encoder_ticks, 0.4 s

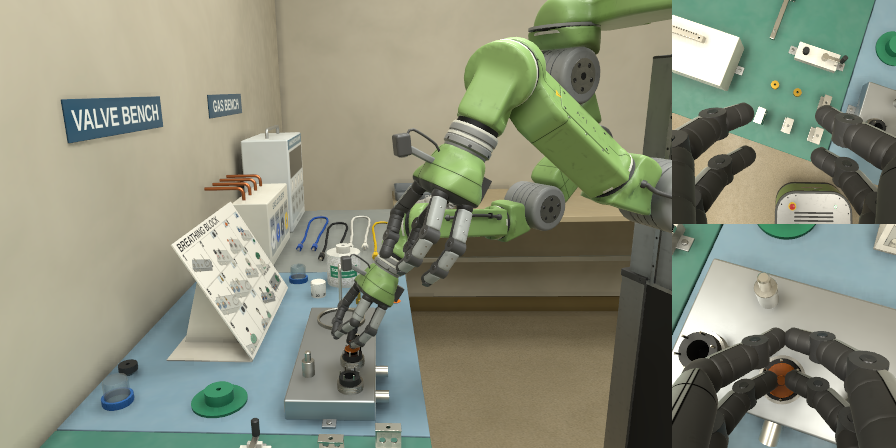R joints -13 -27 63 61 13 -75 124, 577 -116 951, 57 1 -82, 1 -100 0, 0, tips 19 -5 146, 18 8 146, -18 7 147, -18 -13 147. L joints 0 -22 96 55 44 -125 134, 572 197 1200, 49 0 -87, 0 -100 0, 44, tips 18 30 146, 18 -30 147, -18 -30 147, -18 30 147. Torso joints 834. Base. Camera 797 769 1407, -22 -94 -25, -97 24 -3
1903,1746,2763,2743,2199,1200,3461,0,19,-5,146,18,8,146,-18,7,147,-18,-13,147,2048,1802,3142,2676,2551,622,3573,44,18,30,146,18,-30,147,-18,-30,147,-18,30,147,834,0,0,2048

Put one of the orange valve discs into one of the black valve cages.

1902,1748,2759,2741,2195,1205,3461,0,19,-6,145,18,7,145,-18,3,145,-18,-8,145,2048,1802,3142,2676,2551,622,3573,43,18,29,147,18,-30,146,-18,-30,147,-18,30,147,834,0,0,2048
